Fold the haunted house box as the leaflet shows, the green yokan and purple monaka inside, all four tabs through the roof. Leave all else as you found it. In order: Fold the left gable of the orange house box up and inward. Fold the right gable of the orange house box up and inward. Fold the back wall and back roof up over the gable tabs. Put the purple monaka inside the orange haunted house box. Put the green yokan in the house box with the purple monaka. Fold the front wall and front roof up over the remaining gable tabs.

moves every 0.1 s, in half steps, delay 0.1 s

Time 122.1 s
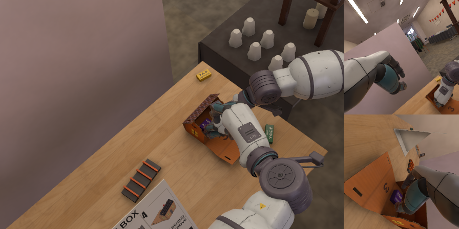C559 R515779398459583537433500426033t522521653i522595655m509554592e664727415 L516692350473583548540555427016t521460654i530424654m506424655e475678210

R546428474499492497500
R563440480498482496500t500498500i500502500
R579464489497474493500t500494500i500505500
R585486497493468491500t500491500i500508500
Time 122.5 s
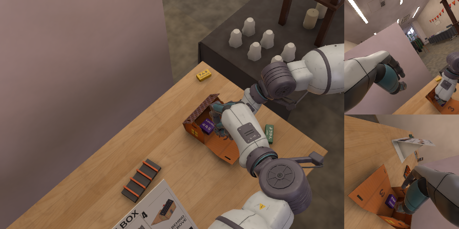C559 R525768394457584533440501420034t521521653i522596655m509554592e674724412 L516692350473583549540555427016t521460654i530424654m506424655e475678210

R588498501493464491500t500489500i500510500
R587500503493462491500t500489500i500511500
R590502502494462490500t500489500i500511500
R590504502494464490500t500491500i500508500
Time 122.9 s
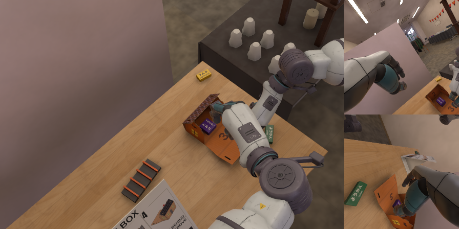C559 R543767394455587520461501408053t522508653i522609655m509554592e686724408 L516692350473583549540555427016t521460654i530424654m506424655e475678210

R589518500495468492500
R586532500495476492500i500502500
R577550500497486493500
R561554499
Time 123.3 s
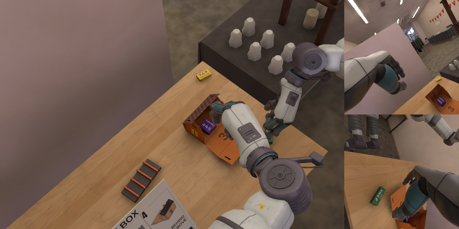C559 R562773393456590509481500402064t521500653i522615655m509554592e697724403 L516692350473583549540556427016t521460654i530424654m506424655e475678210

R535538500
R512514500
hold
R500502500
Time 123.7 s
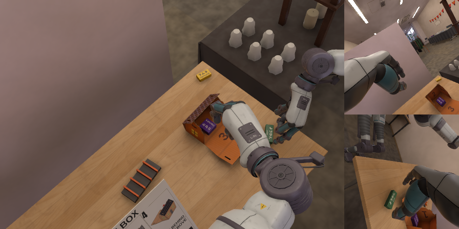C559 R567777393457590508481500402064t521500653i522615655m509554592e701724401 L516692350473583549540555427016t521460654i530424654m506424655e475678210

hold
hold
hold
hold
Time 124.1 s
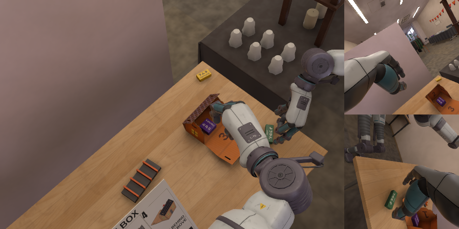C559 R567778393457590508481500402064t521500653i522615655m509554592e701724401 L516692350473583548540555427016t521460654i530424654m506424655e475678210

R495518501
R492536502
R489546503
R492542502
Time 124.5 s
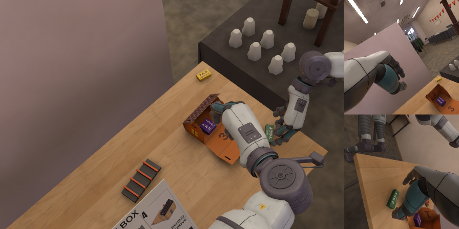C559 R565783393457590508481500402064t521500653i522615655m509554592e699724402 L516692350473583548540555427016t521460654i530424654m506424655e475678210

R496536500500498500500
R498530499
R498526499
R500524500
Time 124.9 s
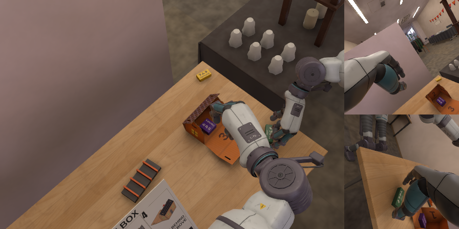C559 R565791393457590507482500402064t521500653i522615655m509554592e698725403 L516692350473583548540555427016t521460654i530424654m506424655e475678210

hold
hold
R500500500
hold
Rt500503500i500499500
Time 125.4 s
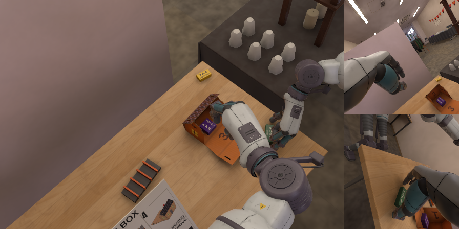C559 R565792393457590508482500402063t521501653i522615655m509554592e697725403 L516692350473583548540555427016t521460654i530424654m506424655e475678210

Rt500506500i500496500
Rt500509500i500492500
Rt500510500i500490500
Rt500511500i500489500
Rt500511500i500489500
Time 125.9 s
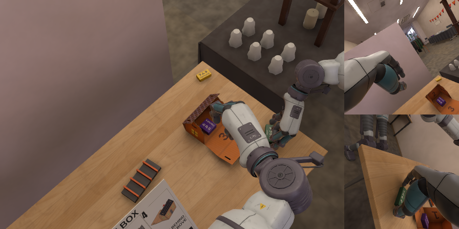C559 R565792393457590508482500402046t522512653i522604655m509554592e697725403 L516692350473583548540555427016t521460654i530424654m506424655e475678210

Rt500501500i500499500
Rt500504500i500496500m500500498
Rt500508500i501491500m500499496
Rt500511499i501489499
Rt500513499i501488499m500500496
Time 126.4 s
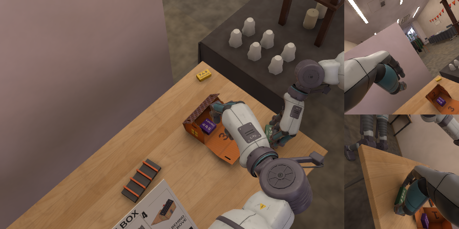C559 R565792393457590508482500402042t521515653i521601655m509554590e697725403 L516692350473583548540555427016t521460654i530424654m506424655e475678210

Rt501513499i501488499m500500496
Rm500500496
Rm500500496
hold
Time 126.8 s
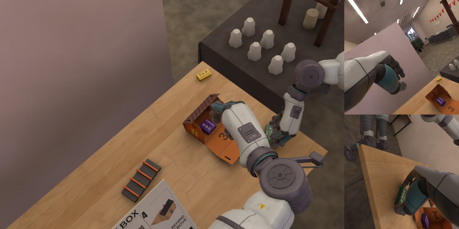C559 R565792393457590508482500402041t521515653i521601655m509553585e697725403 L516692350473583548540555427016t521460654i530424654m506424655e475678210

R500496500m500500496
R500474500
R497450501500502500500
R481440500501508503500m500501498
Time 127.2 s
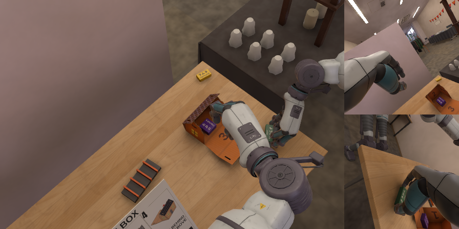C559 R565789394457590508482500402041t521515653i521601655m509554581e698725403 L516692350473583548540555427016t521460654i530424654m506424655e475678210

R460446497501514505500
R433466495505522508500
R417488495506530510500m500501499
R408500494507534511500
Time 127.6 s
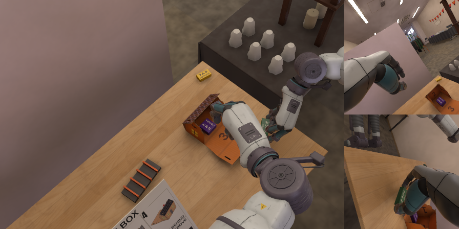C559 R555779393455588515470501404042t521515653i521601655m509555579e693725405 L516692350473583548540555427016t521460654i530424654m506424655e475678210

R408502494506536513500
R406502493506536513500
R406502493506534513500
R408502494508534514500e433508523
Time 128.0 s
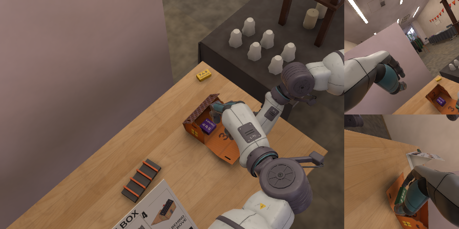C559 R533780393455583531445501417042t521515653i521601655m509555578e681728410 L516692350473583548540555427016t521460654i530424654m506424655e475678210

R415502494506530513500
R446498493504520509500
hold
R500500500
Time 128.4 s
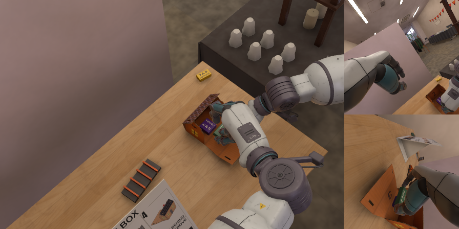C559 R521779392456580540433500426042t521515653i521601655m509555578e672729413 L515692350473583548540555427016t521460654i530424654m506424655e475678210

hold
hold
R500500500502500501500
R500500500
